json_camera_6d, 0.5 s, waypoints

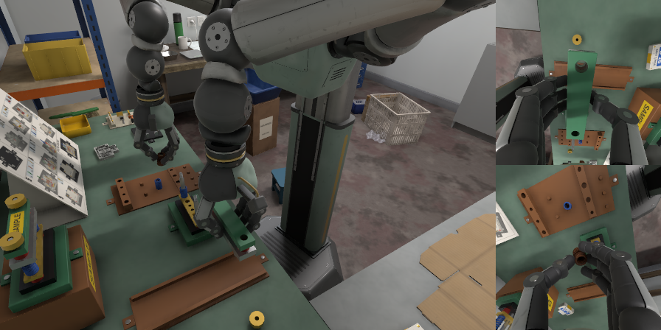R -227 -26 760, -5 81 58, 97 -9 21, 14, tips 0 -14 144, 23 9 145, 0 18 147, -23 10 145. L -33 109 530, 0 82 58, -87 28 -40, 25, tips 0 21 144, 23 -22 146, 0 -22 146, -23 -22 146. Base. Camera 600, 0 -81 -58
{"right": {"position": [-0.227, -0.026, 0.760], "rotation": [-0.220, -0.575, 0.788, 0.974, -0.089, 0.207], "gripper": 0.014, "thumb": [0.000, -0.014, 0.144], "index": [0.023, 0.009, 0.145], "middle": [0.000, 0.018, 0.147], "ring": [-0.023, 0.010, 0.145]}, "left": {"position": [-0.033, 0.109, 0.530], "rotation": [0.491, 0.502, -0.712, -0.871, 0.283, -0.401], "gripper": 0.025, "thumb": [0.000, 0.021, 0.144], "index": [0.023, -0.022, 0.146], "middle": [0.000, -0.022, 0.146], "ring": [-0.023, -0.022, 0.146]}, "base": [0.000, 0.000, 0.000]}

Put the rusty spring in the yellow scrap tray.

{"right": {"position": [-0.324, -0.071, 0.848], "rotation": [0.042, -0.586, 0.809, 0.996, 0.092, 0.015], "gripper": 0.001, "thumb": [0.000, -0.016, 0.144], "index": [0.023, 0.012, 0.146], "middle": [0.000, 0.012, 0.146], "ring": [-0.023, 0.013, 0.146]}, "left": {"position": [-0.033, 0.107, 0.529], "rotation": [0.491, 0.500, -0.714, -0.871, 0.283, -0.401], "gripper": 0.011, "thumb": [0.000, -0.013, 0.126], "index": [0.023, 0.001, 0.137], "middle": [0.000, 0.001, 0.137], "ring": [-0.023, 0.001, 0.136]}, "base": [0.000, 0.000, 0.000]}
